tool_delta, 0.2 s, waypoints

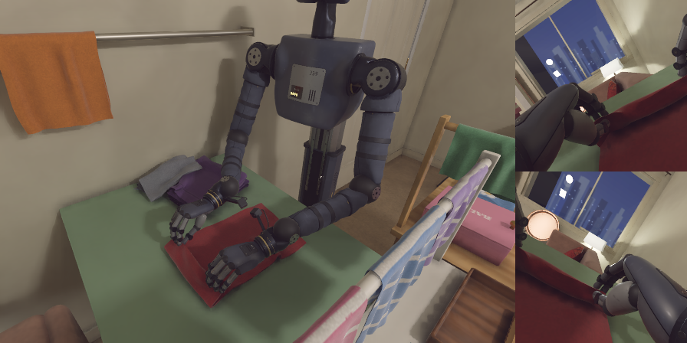R -205 594 563, -36 76 -53, -59 -63 -50, 2, tips 17 42 122, 22 59 125, 5 58 125, -13 53 122, -27 55 109. L -93 593 436, -59 76 -27, 59 63 50, 3, tips 17 -42 122, 21 -59 125, 4 -60 125, -12 -55 121, -28 -57 109. Base. Camera 1441, 1 53 85, 100 -3 0

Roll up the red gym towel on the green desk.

R500490502499500500498t500508497i499492497m500498499r500500500l499501500 L500512502502500500497t499494498i500507498m500502498r500499500l500499500 B500500500
